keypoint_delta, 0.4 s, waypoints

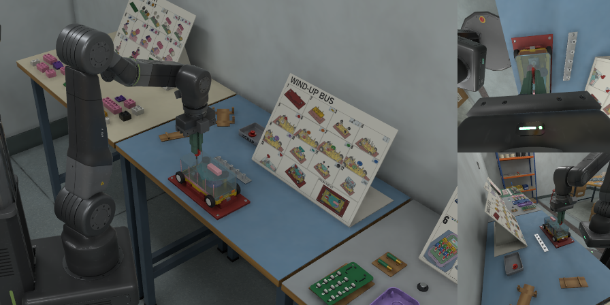R -91 1052 1549, 0 100 0, 78 0 63, 5. Base. Camera 1980, 0 57 82, 100 0 0

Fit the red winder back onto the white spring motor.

R499508500505500503498500497 B500500500
